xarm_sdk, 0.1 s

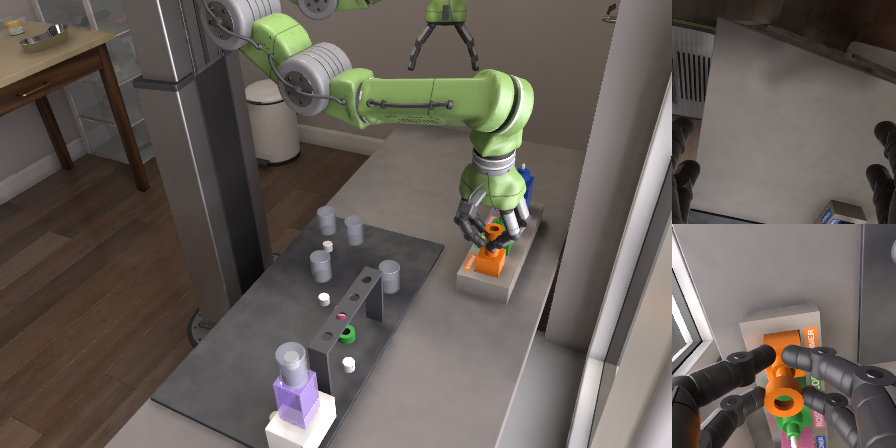R 614 -309 870, 4 13 -99, -96 27 0, 3, tips 18 -13 143, 18 6 142, -18 20 146, -18 -20 146. L 427 232 945, 3 -17 -99, 99 17 0, 126, tips 18 74 147, 18 -74 147, -18 -74 147, -18 74 147. Base. Camera 662 -1070 1453, -31 74 -59, 94 34 -6
right.set_servo_cartesian([614.2, -309.0, 870.4, 179.9, 8.0, -105.8])
right.set_gripper_position(22)
right.move_thumb(18.4, -12.9, 143.3)
right.move_index(18.4, 6.4, 141.8)
right.move_middle(-18.4, 19.7, 146.2)
right.move_ring(-18.4, -20.5, 146.3)
left.set_servo_cartesian([427.4, 232.5, 944.6, 179.9, 9.8, 99.9])
left.set_gripper_position(850)
left.move_thumb(18.4, 74.0, 146.6)
left.move_index(18.4, -74.1, 146.5)
left.move_middle(-18.4, -74.1, 146.5)
left.move_ring(-18.4, 74.1, 146.5)
base.move(0.0, 0.0, 0.0)

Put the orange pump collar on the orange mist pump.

right.set_servo_cartesian([614.4, -308.4, 863.9, 179.7, 7.2, -105.8])
right.set_gripper_position(109)
right.move_thumb(18.4, -16.1, 144.4)
right.move_index(18.4, 11.7, 143.9)
right.move_middle(-18.4, 11.2, 143.2)
right.move_ring(-18.4, -11.5, 143.3)
left.set_servo_cartesian([427.4, 232.6, 944.5, 179.9, 9.8, 99.9])
base.move(0.1, 0.0, 0.0)
